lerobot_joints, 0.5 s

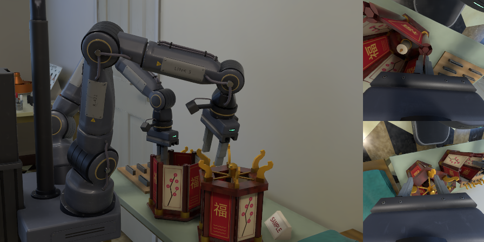R joints -18 -1 -51 93 -3 86 -32, 321 -407 292, 1 30 -96, 1 96 30, 56. L joints -30 37 14 105 -28 56 81, 359 -34 151, 1 0 -100, -33 95 0, 3. Torso joints 447. Base. Camera -312 -1381 642, 47 85 -22, 88 -48 2
{"right_j1.pos": -17.9, "right_j2.pos": -0.8, "right_j3.pos": -50.6, "right_j4.pos": 92.7, "right_j5.pos": -2.8, "right_j6.pos": 85.8, "right_j7.pos": -31.9, "right_grip.pos": 51, "left_j1.pos": -30.4, "left_j2.pos": 37.0, "left_j3.pos": 14.2, "left_j4.pos": 105.2, "left_j5.pos": -28.4, "left_j6.pos": 56.2, "left_j7.pos": 81.4, "left_grip.pos": 3, "t1.pos": 447.3, "forward.pos": 0.0, "left.pos": 0.0, "turn_left.pos": 0.0}

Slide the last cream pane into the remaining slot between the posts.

{"right_j1.pos": -18.0, "right_j2.pos": -0.8, "right_j3.pos": -50.5, "right_j4.pos": 92.7, "right_j5.pos": -2.9, "right_j6.pos": 85.9, "right_j7.pos": -31.9, "right_grip.pos": 51, "left_j1.pos": -30.5, "left_j2.pos": 37.1, "left_j3.pos": 14.0, "left_j4.pos": 105.5, "left_j5.pos": -28.5, "left_j6.pos": 55.8, "left_j7.pos": 81.5, "left_grip.pos": 20, "t1.pos": 447.0, "forward.pos": 0.0, "left.pos": -0.1, "turn_left.pos": 0.0}
